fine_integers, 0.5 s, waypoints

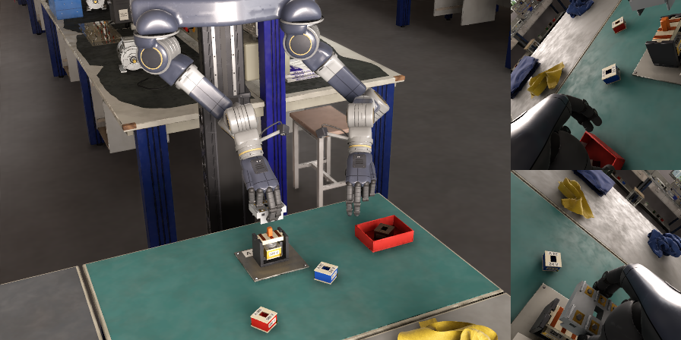R 549 -12 150, 0 0 -100, 98 18 0, 46, tips 15 14 124, 24 74 125, 6 74 125, -10 43 56, -22 42 51. L 494 232 100, 0 1 -100, -94 34 0, 54, tips 15 -12 124, 24 -81 125, 6 -81 125, -10 -40 66, -21 -39 60. Base. Camera 1966 -331 975, -88 18 -44, 22 98 -3
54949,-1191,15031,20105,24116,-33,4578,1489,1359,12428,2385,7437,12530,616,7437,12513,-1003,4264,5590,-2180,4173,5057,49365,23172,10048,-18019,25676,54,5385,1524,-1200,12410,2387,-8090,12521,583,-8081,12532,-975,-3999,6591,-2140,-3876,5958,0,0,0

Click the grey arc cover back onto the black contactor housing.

54643,-792,10676,20164,24164,-123,3109,1786,4634,11610,2160,5682,12122,521,5781,11998,-1054,4217,5650,-2141,4174,5053,49385,23174,10056,-18019,25674,52,5400,1540,-1208,12413,2384,-8054,12522,566,-8070,12527,-979,-3989,6589,-2083,-3887,5908,10,8,0
